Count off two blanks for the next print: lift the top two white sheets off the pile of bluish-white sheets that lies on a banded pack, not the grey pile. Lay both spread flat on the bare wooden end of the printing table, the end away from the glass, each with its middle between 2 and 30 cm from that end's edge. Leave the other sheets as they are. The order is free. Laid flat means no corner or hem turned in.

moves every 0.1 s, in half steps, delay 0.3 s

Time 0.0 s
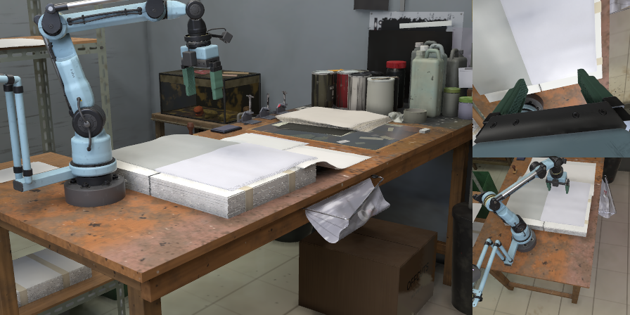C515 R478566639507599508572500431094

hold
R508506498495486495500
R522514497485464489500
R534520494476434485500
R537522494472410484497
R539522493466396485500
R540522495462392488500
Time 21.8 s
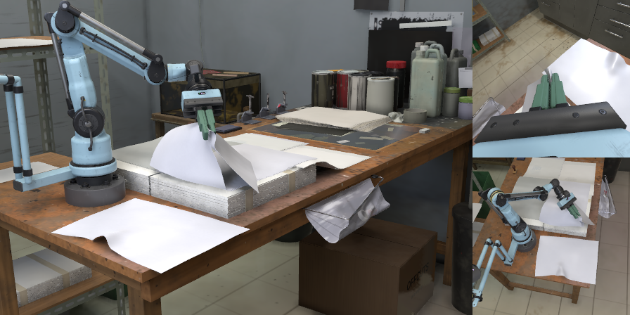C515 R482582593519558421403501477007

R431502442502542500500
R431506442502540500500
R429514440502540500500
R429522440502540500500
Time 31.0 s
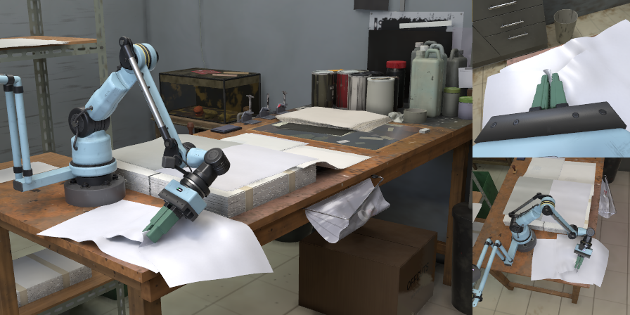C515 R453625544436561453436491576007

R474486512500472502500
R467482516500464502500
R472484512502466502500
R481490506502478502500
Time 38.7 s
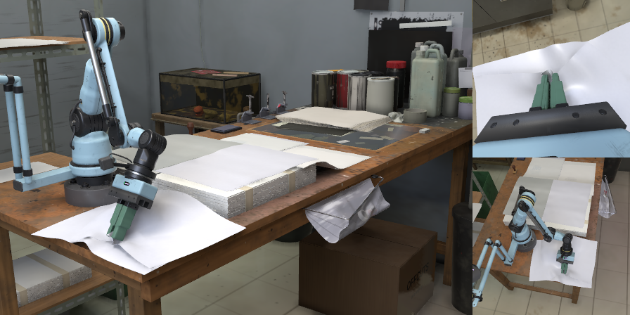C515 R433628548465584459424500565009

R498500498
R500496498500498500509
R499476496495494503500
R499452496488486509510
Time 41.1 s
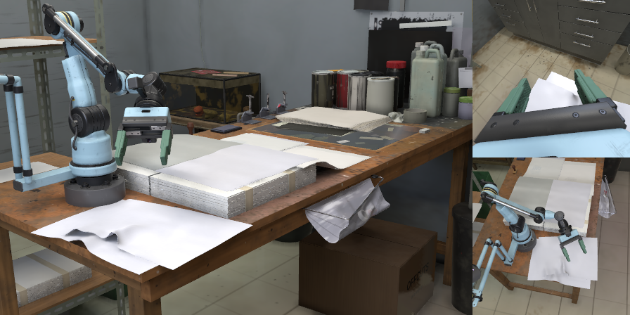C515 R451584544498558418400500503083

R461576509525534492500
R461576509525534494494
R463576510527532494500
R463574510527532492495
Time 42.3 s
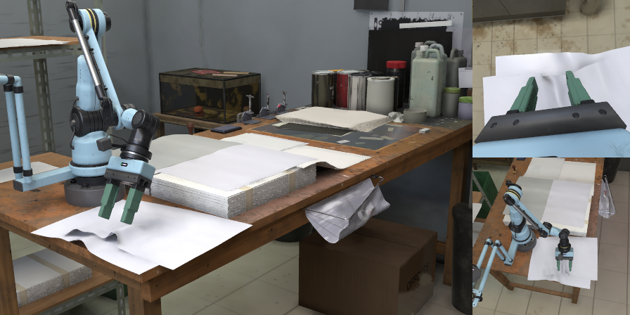C515 R434617548473585454414500551054

R506544501
R508546500
R506540501
R502530502
R500516502
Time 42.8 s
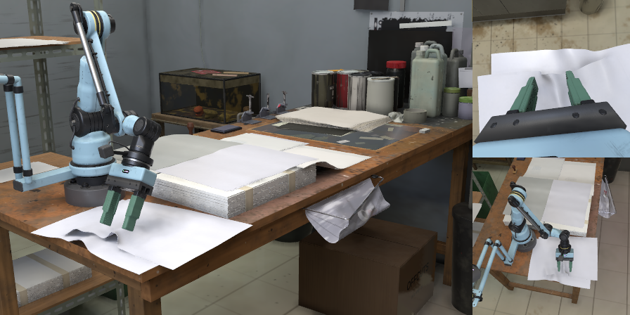C515 R435621548473585454414500551054

hold
hold
hold
R496504501500500500512
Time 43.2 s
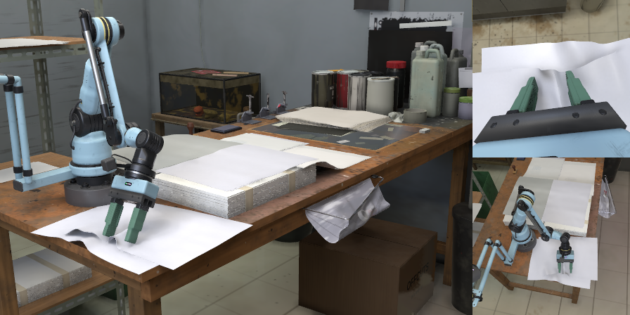C515 R436628548473585454414500551054

R493504504500500500524
R489504507
R489504507502500500534
R489504507
R491504504500500500527
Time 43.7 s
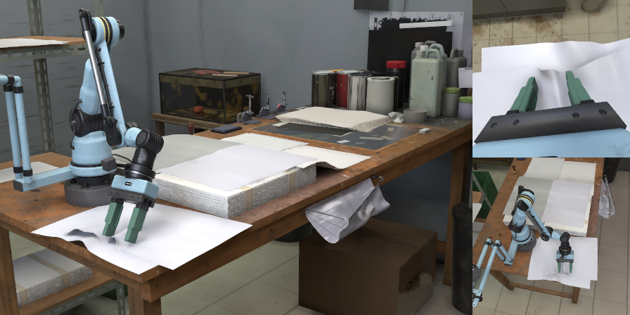C515 R435628548473584454414500551054

R493504504
R495504503
hold
R496504501
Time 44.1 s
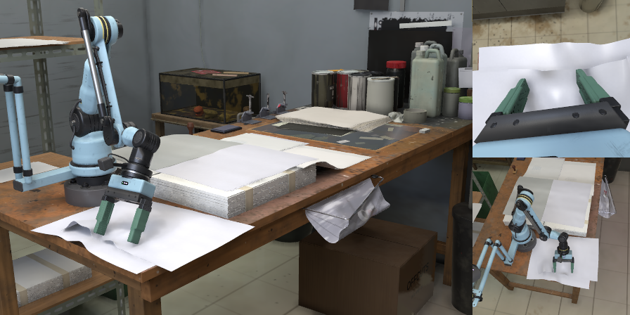C515 R433628550473585454414500551093

hold
hold
R498486500
R500468500
R508448498498498500500
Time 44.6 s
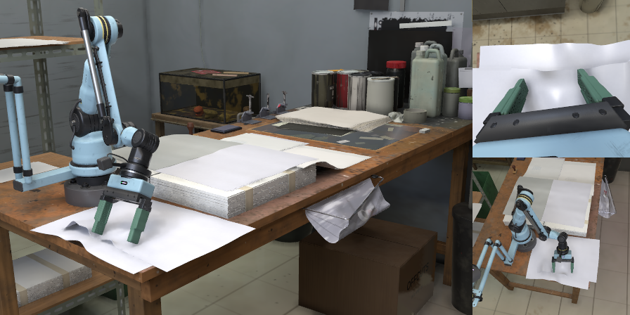C515 R433628550473584454414500551093

R516440496496496501500
R518446496495496503500
R514460497497496503500
R508478498
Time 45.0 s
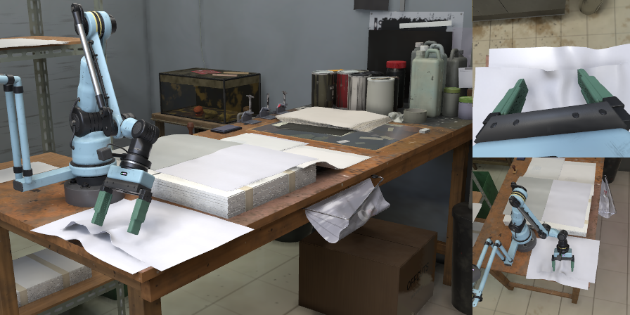C515 R434621550473584453414500550094

hold
hold
hold
R476506510505500497487
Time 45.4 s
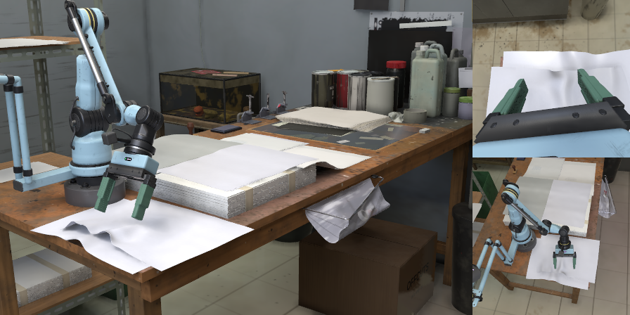C515 R436614549473583451413500549094

R448510522514502491467
R416514537522504487500
R402516545527504484460
R395520551529504483460
R398522548527504486460
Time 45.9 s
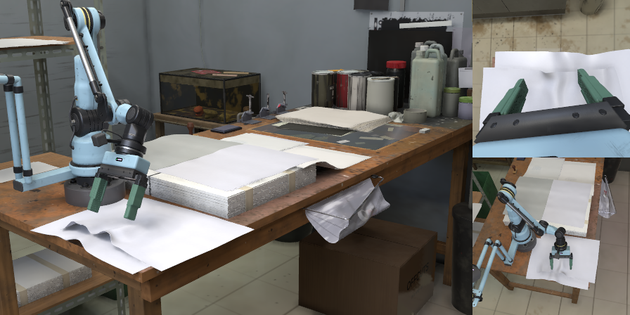C515 R429616552476587457413500549094

R421524541520502489500
R445524529513500493500
R471518517
hold
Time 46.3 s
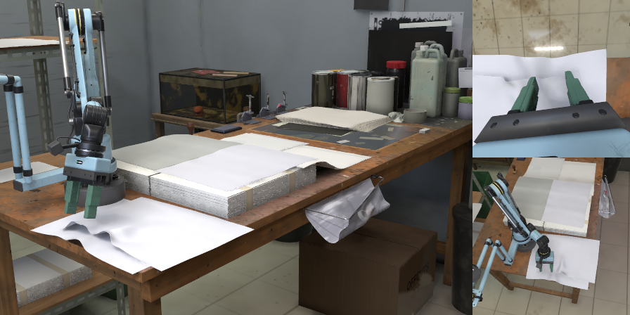C515 R410620561485595474414501551044

hold
hold
R509508494
R516516488500500500505
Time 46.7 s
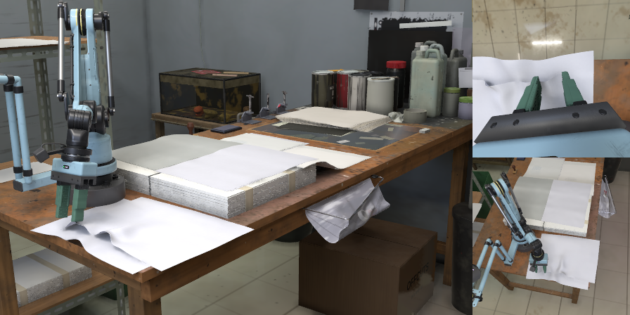C515 R404622564487597477414501551040

R512524489
R503528497502500500511
R497526503
R495520503500500500508
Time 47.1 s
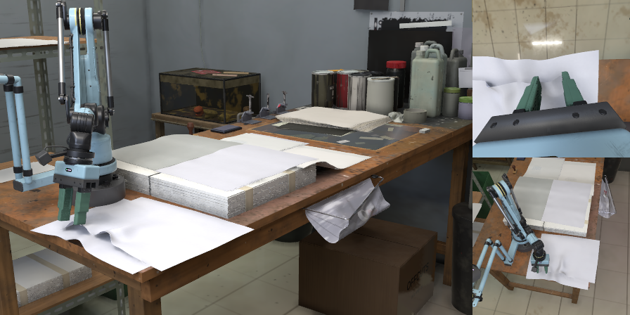C515 R406624563487596477414501551040

R493512506
R491506506500500500508
R489504507
R491504504
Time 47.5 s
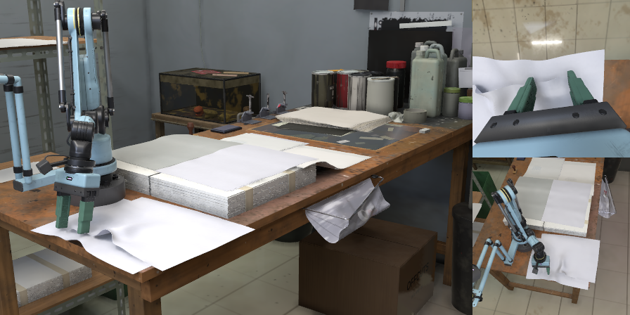C515 R406629563487597477414500551059

R495504503
hold
hold
hold
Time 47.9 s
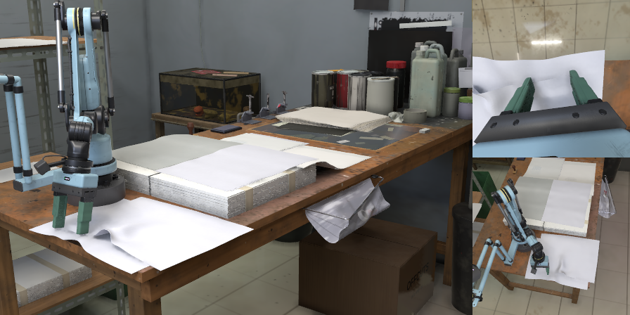C515 R404629564487597478414500551067

R500502498500500500500
R500502500
hold
R500500500500500500500
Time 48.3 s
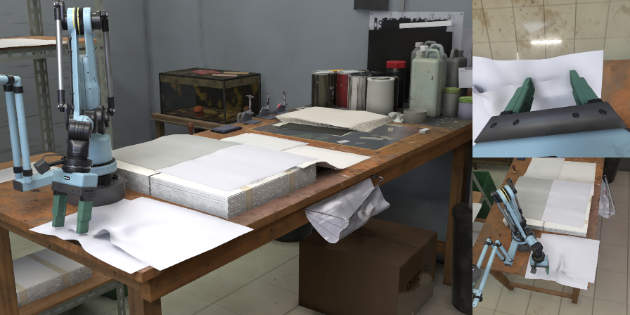C515 R404629565487597478414500551067

hold
R500502500
hold
R500486500
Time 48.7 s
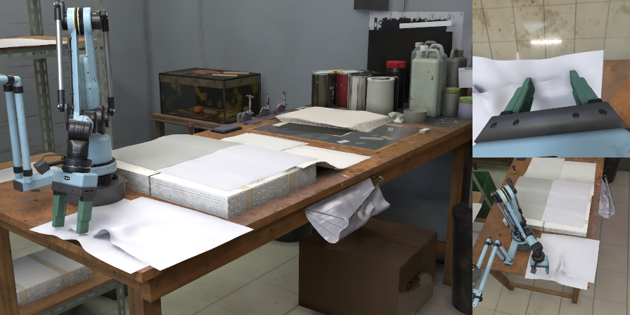C515 R404629565487597478414500551067

R502464498
R509440494498498500505
R526424488493494504500
R541416481485492507508
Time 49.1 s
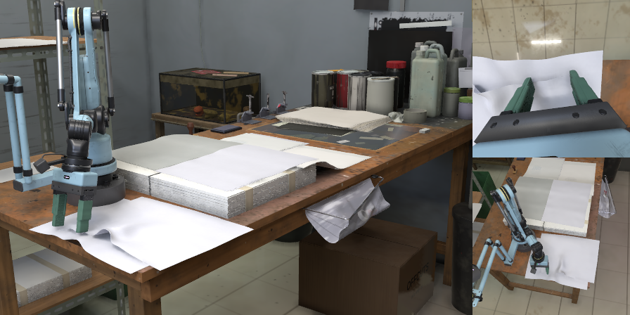C515 R404627564487597478414500551067

R561420470477486509500
R576428462472482512511
R585434460468478513500
R586438462466478512500
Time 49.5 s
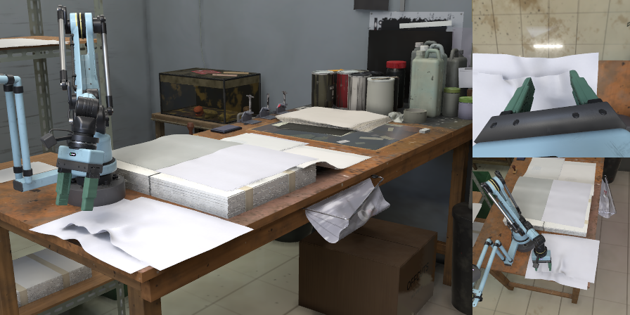C515 R410613562485595472412500548071

R582442465465478510500
R579444470467476509504
R576448474469476509500
R573452477469474507500
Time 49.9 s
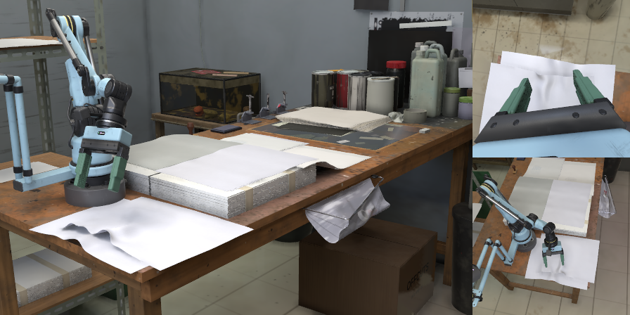C515 R426600554482585451406501535078

R569454480468474505500
R566456483468474505500
R560462486472478504500
R549470489478482503503
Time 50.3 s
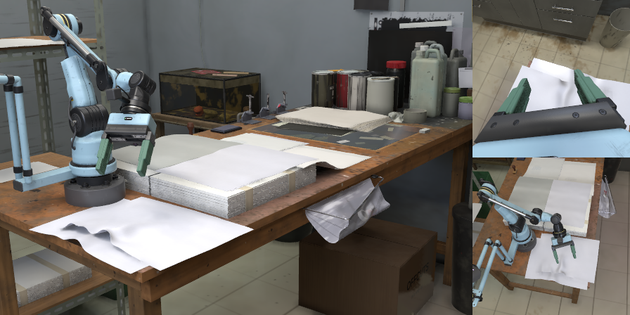C515 R440590549487572431402501519082

R529482493486488501500
R512492497
hold
R500500500500500500503
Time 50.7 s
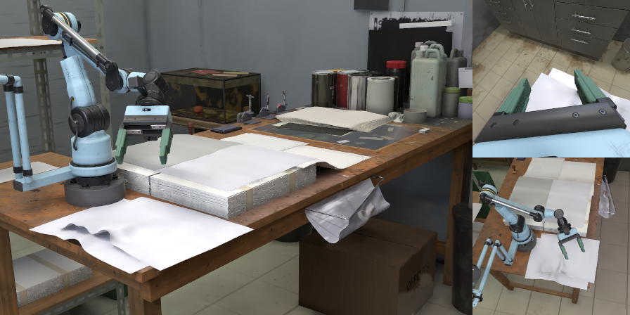C515 R451583547496558419400500505082

hold
hold
hold
hold
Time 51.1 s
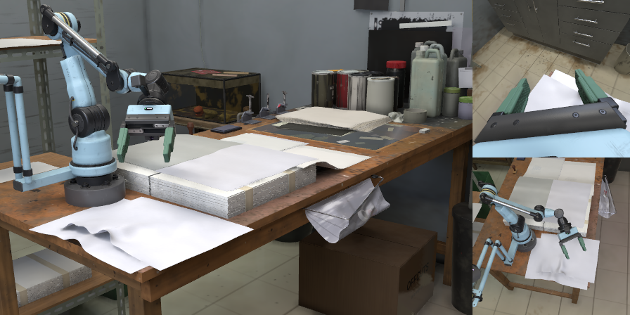C515 R452583547497557418400500504085

hold
hold
hold
hold
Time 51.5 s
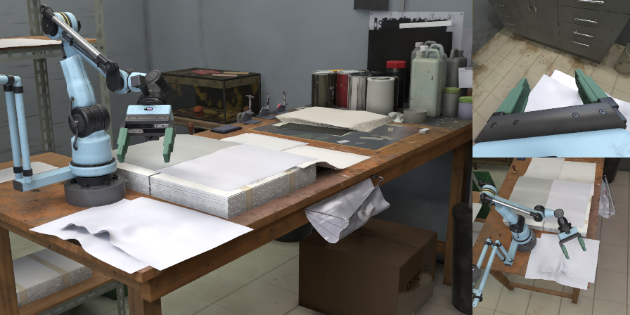C515 R452583547497557418400500504085

hold
hold
hold
hold
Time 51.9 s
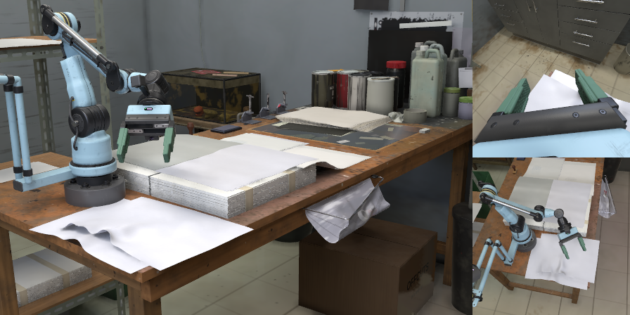C515 R452583547497557418400500504085

done
